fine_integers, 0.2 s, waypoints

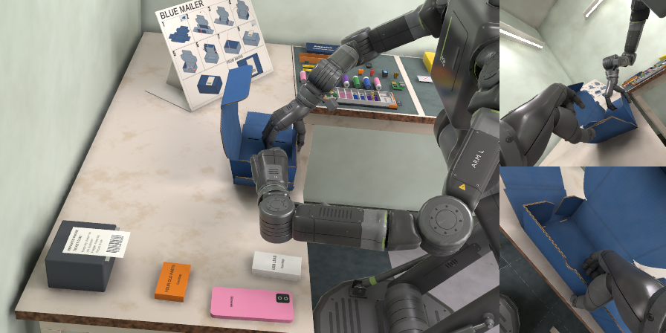R 413 -63 840, -8 -3 -100, 94 33 -9, 56, tips 16 13 124, 19 88 124, 4 79 125, -12 79 121, -27 81 109. L 453 202 944, 11 -80 -59, -8 59 -80, 31, tips 15 -12 125, 16 -72 125, 6 -44 70, -10 -41 62, -21 -40 56. Base. Camera 495 1343 1694, 0 -84 -55, -99 -6 9
41343,-6322,83955,-17913,-25146,1060,5559,1557,1298,12417,1940,8777,12409,397,7936,12461,-1231,7894,12143,-2744,8096,10911,45308,20168,94446,-1898,27451,-13870,3091,1515,-1180,12525,1557,-7173,12480,640,-4369,6980,-1009,-4081,6226,-2148,-4003,5621,0,0,0

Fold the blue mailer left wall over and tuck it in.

40691,-6481,82476,-17662,-24951,1807,5437,1549,1432,12414,2136,8604,12520,388,7960,12487,-1234,7875,12140,-2743,8062,10909,45453,23083,94216,-1909,27936,-12906,3879,1519,-838,12424,1515,-8021,12528,640,-4370,7400,-1010,-4026,6631,-2149,-3890,5932,2,-11,-1
